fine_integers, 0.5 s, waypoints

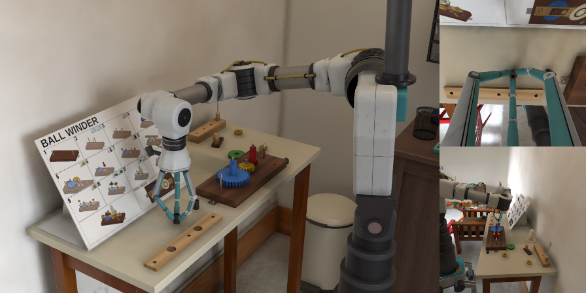R 513 42 26, 0 0 -100, -73 -68 0, 13, tips 0 -11 199, 12 7 199, -12 7 199. Base. Camera 63 1324 869, 23 -88 -43, -97 -25 1
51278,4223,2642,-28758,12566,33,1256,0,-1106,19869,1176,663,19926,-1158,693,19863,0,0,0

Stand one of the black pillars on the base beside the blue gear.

44145,-10771,11458,-30908,5613,57,0,0,-387,19612,89,-22,19528,-182,150,19500,-10,1,-1
